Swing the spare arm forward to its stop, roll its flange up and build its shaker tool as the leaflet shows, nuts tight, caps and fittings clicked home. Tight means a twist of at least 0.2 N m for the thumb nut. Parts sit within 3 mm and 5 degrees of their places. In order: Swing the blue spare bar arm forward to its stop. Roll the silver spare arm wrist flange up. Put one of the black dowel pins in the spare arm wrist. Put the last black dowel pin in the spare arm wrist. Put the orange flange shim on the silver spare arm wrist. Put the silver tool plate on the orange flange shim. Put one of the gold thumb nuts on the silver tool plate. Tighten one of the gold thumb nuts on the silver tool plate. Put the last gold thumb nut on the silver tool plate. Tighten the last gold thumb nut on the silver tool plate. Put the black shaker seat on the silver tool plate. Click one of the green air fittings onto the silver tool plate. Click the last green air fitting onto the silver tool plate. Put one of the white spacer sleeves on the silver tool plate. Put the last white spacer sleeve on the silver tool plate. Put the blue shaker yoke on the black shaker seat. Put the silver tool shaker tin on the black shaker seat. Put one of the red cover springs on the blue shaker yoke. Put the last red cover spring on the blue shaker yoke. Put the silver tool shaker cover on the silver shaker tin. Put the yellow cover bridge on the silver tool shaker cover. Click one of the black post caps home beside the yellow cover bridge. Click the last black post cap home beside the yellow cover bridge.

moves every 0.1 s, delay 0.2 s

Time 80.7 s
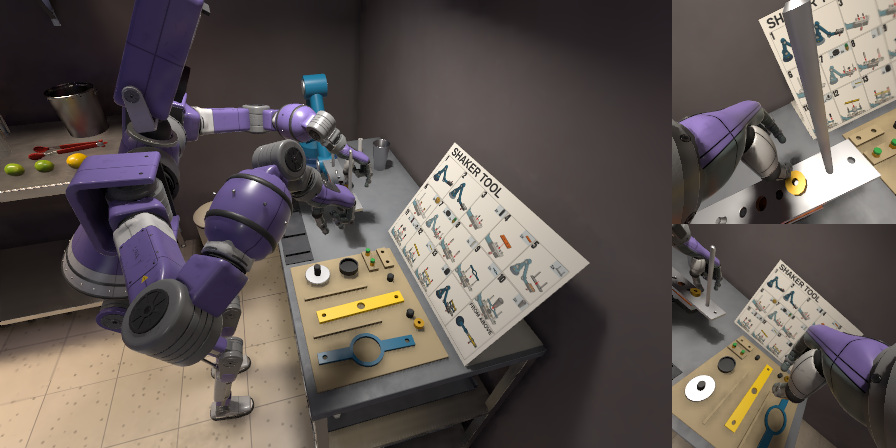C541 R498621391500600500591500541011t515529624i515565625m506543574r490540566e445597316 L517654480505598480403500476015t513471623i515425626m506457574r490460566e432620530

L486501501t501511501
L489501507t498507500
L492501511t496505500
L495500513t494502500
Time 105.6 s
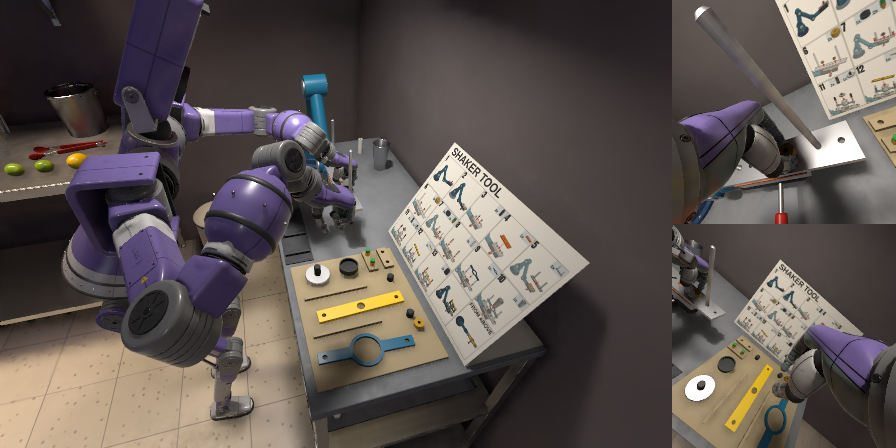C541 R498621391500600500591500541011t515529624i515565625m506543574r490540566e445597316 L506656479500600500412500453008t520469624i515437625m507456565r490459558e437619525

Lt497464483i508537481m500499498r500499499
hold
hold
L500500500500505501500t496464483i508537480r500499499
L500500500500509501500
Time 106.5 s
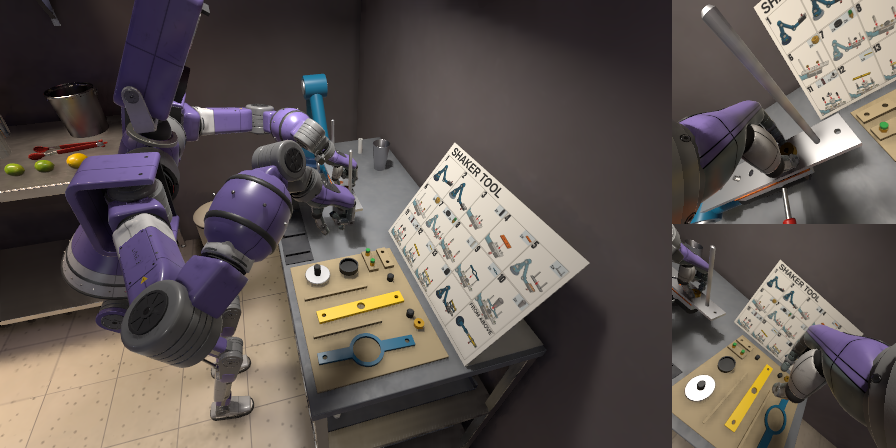C541 R498621391500600500591500541011t515529624i515565625m506543574r490540566e445597316 L506656479500600500405500468008t523468624i515436625m507455563r490457556e434618529

L500500500500508500500
L500500500500506500500t490465483i507538479
L500500500500505500500
L500500500500504500500
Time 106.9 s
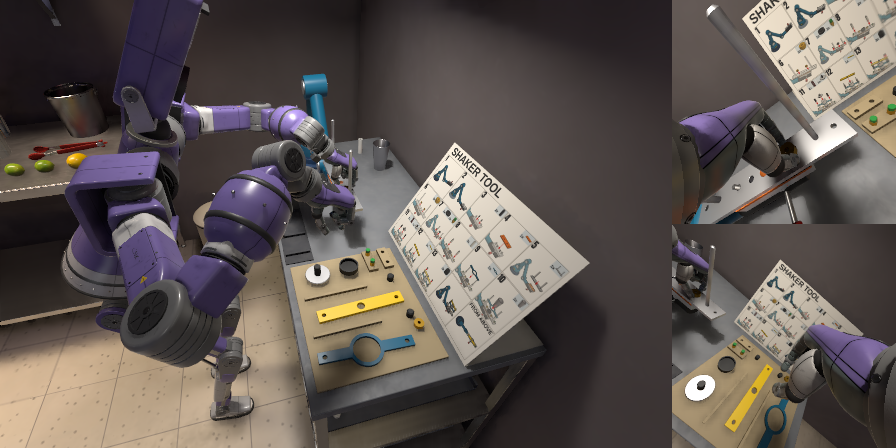C541 R498621391500600500591500541011t515529624i515565625m506543574r490540566e445597316 L506656479500600500402500479008t523468624i515436625m507455563r490457556e432618531

L500500500499504500500
L500500500499504500500t489465483
L500500500500504500500
L500500500500505500500
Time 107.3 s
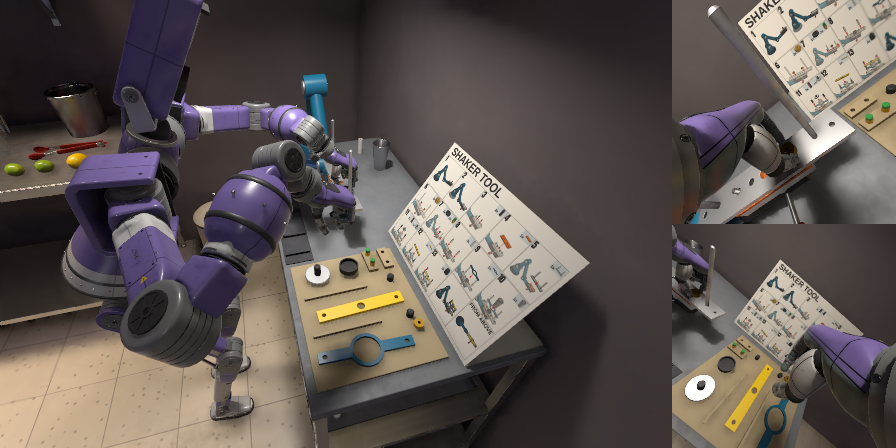C541 R498621391500600500591500541011t515529624i515565625m506543574r490540566e445597316 L506656479500600500401500483008t523468624i515436625m507455563r490457556e431618532

L500500500500505500500t487465483i507539479
L500500500500504500500
L500500500500504500500
L500500501500505500500
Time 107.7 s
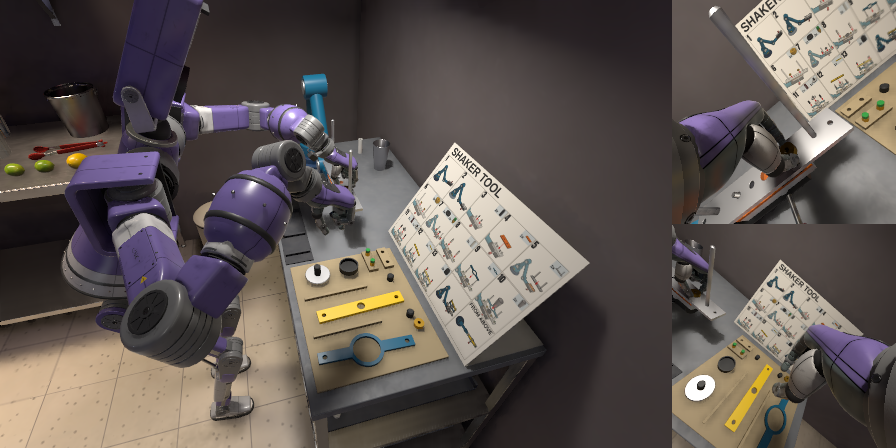C541 R498621391500600500591500541011t515529624i515565625m506543574r490540566e445597316 L506656479500600500401500488008t522468624i515436625m507455563r490457556e431618532

L500500501500505500500
L500500501500504500500
L500500500500500500500
Lt487465482i507540477
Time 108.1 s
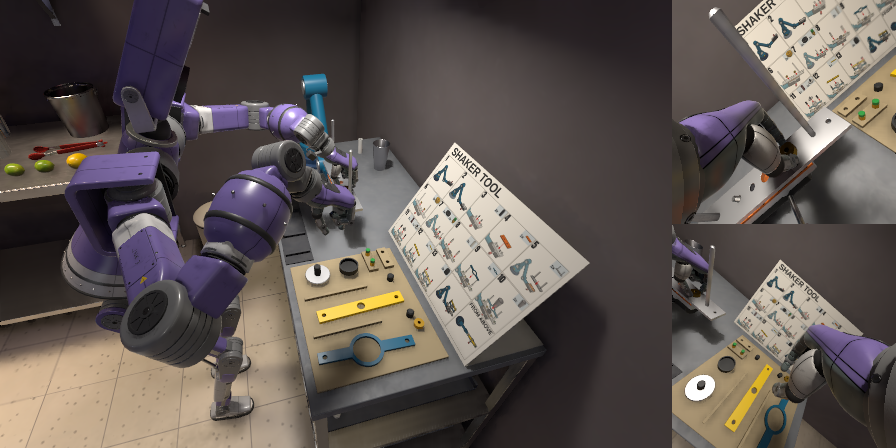C541 R498621391500600500591500541011t515529624i515565625m506543574r490540566e445597316 L506656479500600500400500493008t522469624i515436625m507455563r490457556e430618533

hold
hold
hold
R511512497t500496500i500503500 Lt493470487i506533484
R524524494500499500500t500491500i500508500 Lt495489497i503514496
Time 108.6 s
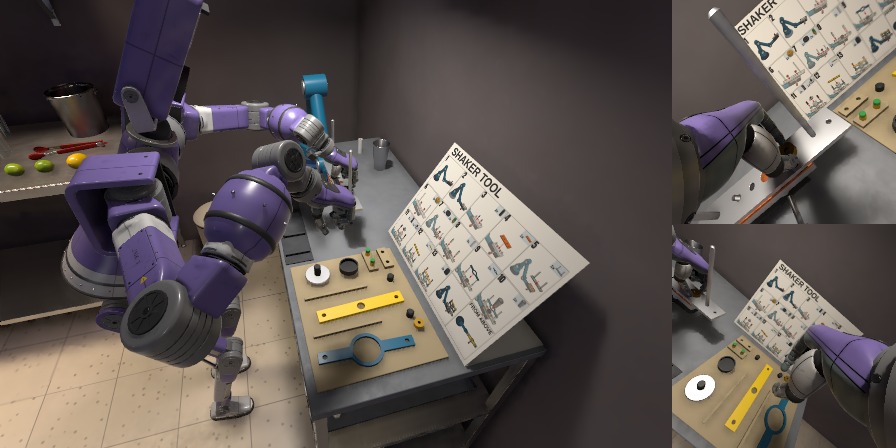C541 R498621391500600500591500541011t515529624i515565625m506543574r490540566e445597316 L506656479500600500400500491008t521469624i515436625m507455563r490457556e430618532

R532533492500498500500 Lt500501500i500499500
R535536491 L499498501t499501500
R537538491500499500500 L493490507t499501500i500498500
R537538491500498499500 L487481514t499502500i500499500
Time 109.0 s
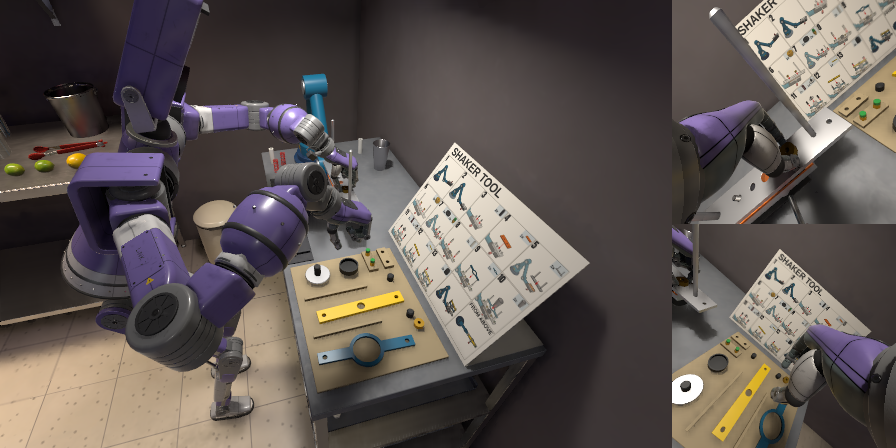C541 R510633388499600500591500543023t515520624i515573625m506543574r490540566e446600316 L506656480500600500400500492011t523471624i515434625m507455563r490457556e430618533

R537539491500498499500 L476482525t499506500i500497500m500500501r500500501
R537539491500498499500 L467489535t496507500i500495500m500501505r500501505
R536538491 L463495539t495506500i500496500m500502507
R537539490500499499500e515511514 L462495541t495503501m500502508r500501505
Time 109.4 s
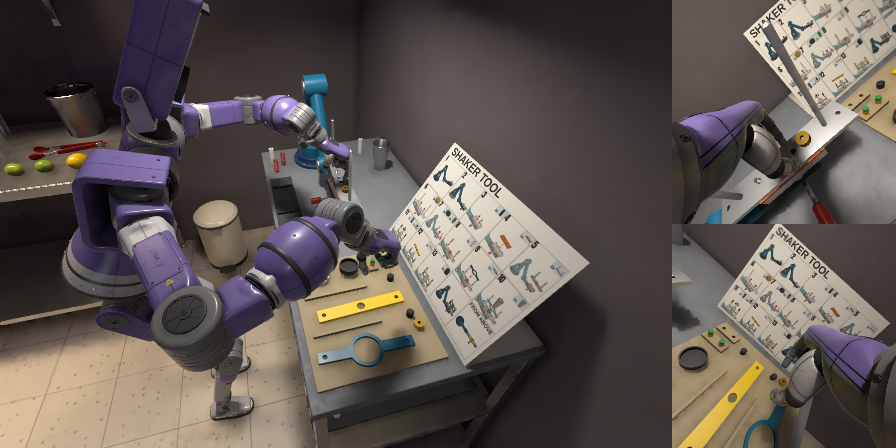C541 R526649384499600500589500545024t515520624i515573625m506543574r490540566e451606320 L497649489501600500400501492017t521475624i515430626m507456564r490457557e420614541

R538538490500498499500 L464498541t497501500m499500506r500501505
R537537491 L468501541t498500500m499499504r500501505
R537539491500499499500 L476506545m500499502r500501504
R536538492500498499500 L485508550
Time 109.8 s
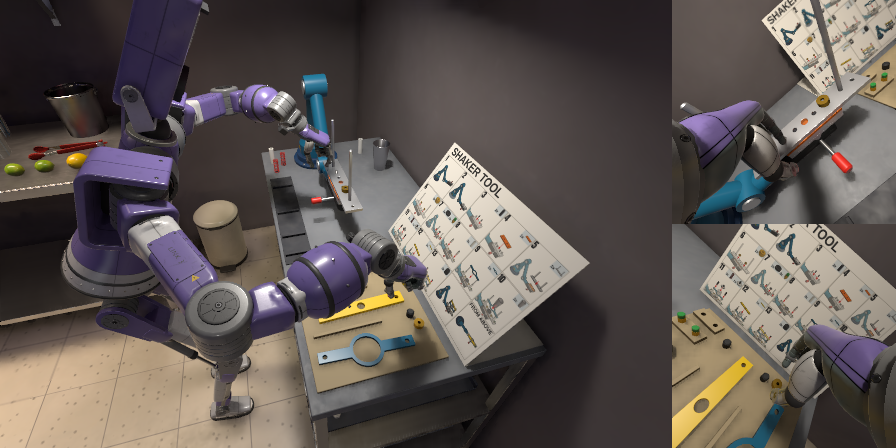C541 R541666379499600500588500547024t515520624i515573625m506543574r490540566e458611327 L482648507501600500400501492020t516478624i515428626m506457573r490459564e398610551

R526535494 L494506553m500500501
R514531497 L499503553500501500500
R506518499 L501501546
L501501536500500500500
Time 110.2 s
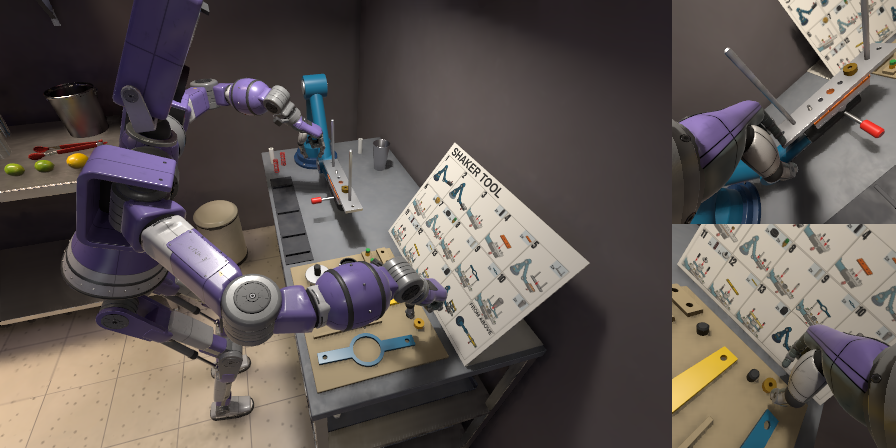C541 R552681377499600501587500549024t515520624i515573625m506543574r490540566e464619336 L478651529500600500400500493020t516478624i515428626m506457574r490460566e383606553

L501500519
hold
hold
hold
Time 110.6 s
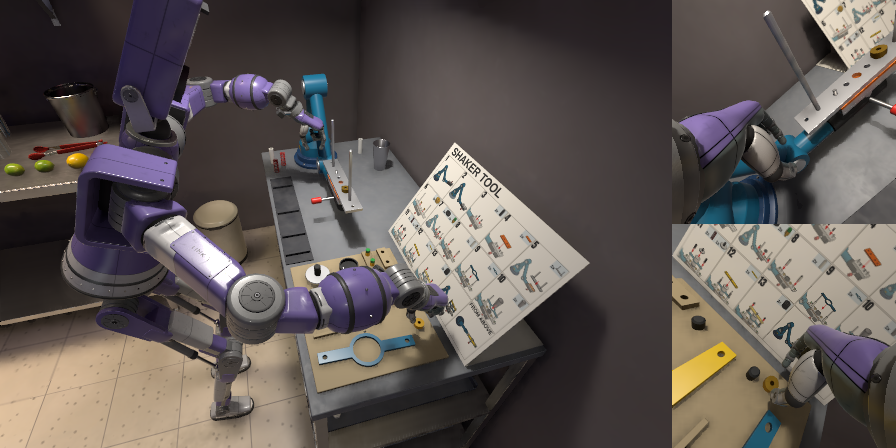C541 R553682377500600500587500549024t515520624i515573625m506543574r490540566e465620337 L479651539500600500400500493020t516478624i515428626m506457574r490460566e381605554

hold
R500510500
R500519500
R499522500
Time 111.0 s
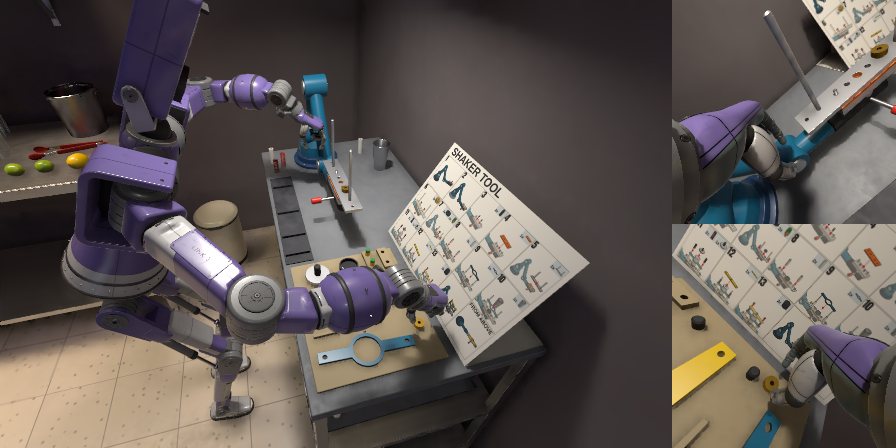C541 R553683377500600500587500549024t515520624i515573625m506543574r490540566e465620338 L479651538500600500400500493020t516478624i515428626m506457574r490460566e381605554

R500518499
R500512500
hold
R500500500
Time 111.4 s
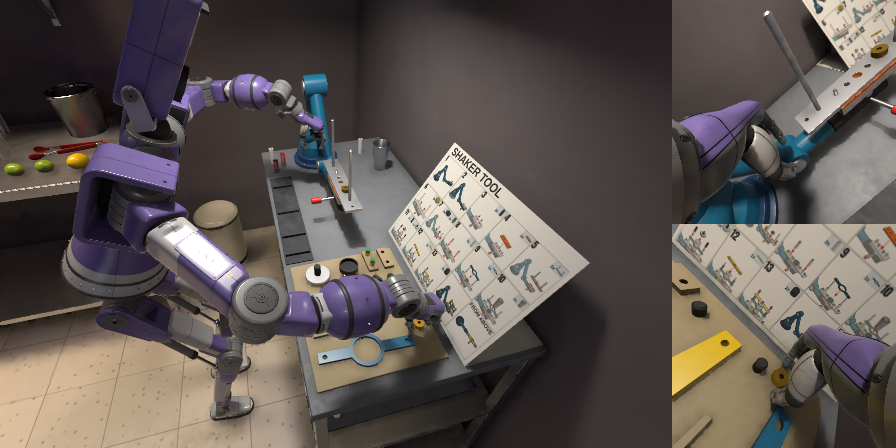C541 R553691377500600500587500549024t515520624i515573625m506543574r490540566e465624340 L479651538500600500400500493020t516478624i515428626m506457574r490460566e381605554

hold
Rt500503500i500499500
Rt500505500i500496500
hold
Rt500504500
Rt500503500i500496500
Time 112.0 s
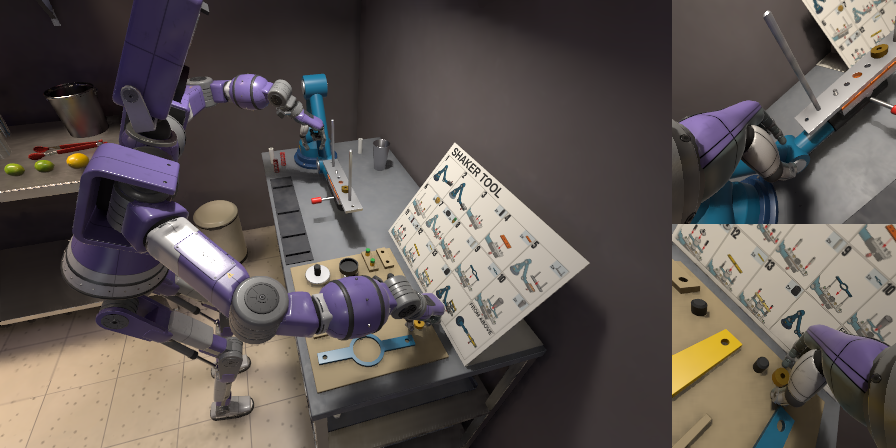C541 R553691377500600500587500549020t515523624i515572625m506543574r490540566e465624340 L479651538500600500400500493020t516478624i515428626m506457574r490460566e381605554

Rt500503500
Rt500503500i500497500
Rt500503500i500496500
Rt500503500
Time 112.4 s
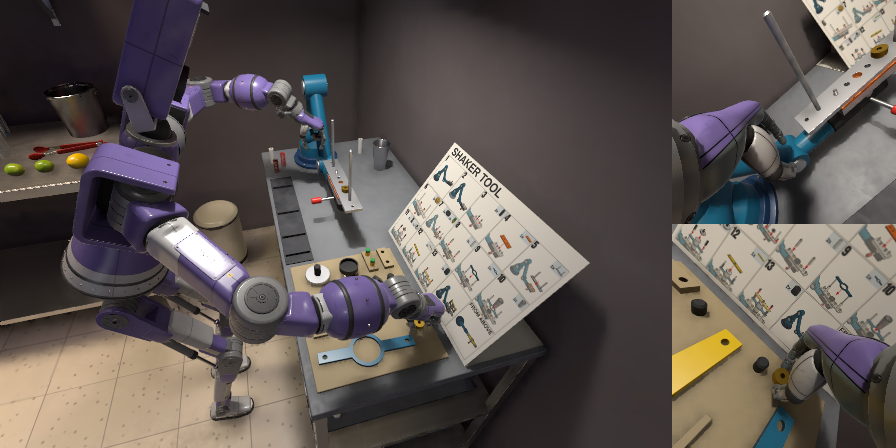C541 R553691377500600500587500549013t515527624i516568625m506543574r490540566e465624340 L479651538500600500400500493020t516478624i515428626m506457574r490460566e381605554

Rt500503500i500496500
Rt500501500i500499500
Rt500505499i500495499m500500499r500500499
Rt501509497i501491497m501500497r500500497
Rt500510497i501490497
Rt500511497i501489497m500500497r500500497
R500498500m500500497r500500497 L501498501
